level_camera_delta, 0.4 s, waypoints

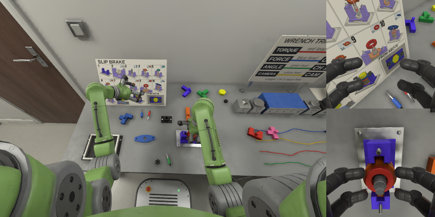R 159 691 284, 1 100 0, 3 0 100, 39, tips 19 -28 129, 18 27 130, -18 28 131, -18 -27 130. L -150 596 509, 52 63 57, 74 0 -67, 52, tips 18 34 134, 18 -34 133, -18 -33 133, -18 34 134. Base. Head 2 57. Camera 764, 0 84 55, 100 0 0

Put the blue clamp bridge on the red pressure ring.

R488424628500509502501t500500501i500500499m500500500r500500501 L500500500500500500499t500500500i500500500m500499501r500500500 B500500500
